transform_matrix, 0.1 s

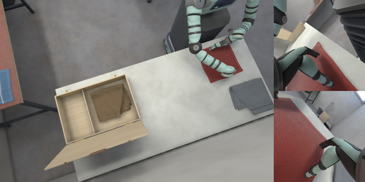R 560 -34 832, 0 -1 -100, -2 100 -1, 81, tips 13 -10 103, 18 89 104, 4 89 105. L 325 -39 832, 0 0 -100, -3 100 0, 81, tips 12 10 103, 18 -88 105, 4 -90 105. Base. Camera 753 -885 2243, -19 7 -98, 31 95 1
right matrix: -1.000 -0.025 0.001 0.560 -0.025 1.000 -0.007 -0.034 0.000 -0.007 -1.000 0.832; gripper: 0.081; thumb: 0.013 -0.010 0.103; index: 0.018 0.089 0.104; middle: 0.004 0.089 0.105
left matrix: -1.000 -0.030 0.003 0.325 -0.030 1.000 -0.002 -0.039 -0.003 -0.002 -1.000 0.832; gripper: 0.081; thumb: 0.012 0.010 0.103; index: 0.018 -0.088 0.105; middle: 0.004 -0.090 0.105
base: 0.000 0.000 0.000

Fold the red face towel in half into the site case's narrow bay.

right matrix: -1.000 -0.025 0.001 0.561 -0.025 1.000 -0.007 -0.035 0.000 -0.007 -1.000 0.827; index: 0.018 0.090 0.104; middle: 0.004 0.090 0.105
left matrix: -1.000 -0.030 0.003 0.325 -0.030 1.000 -0.002 -0.040 -0.003 -0.002 -1.000 0.828; index: 0.018 -0.090 0.105; middle: 0.004 -0.089 0.105
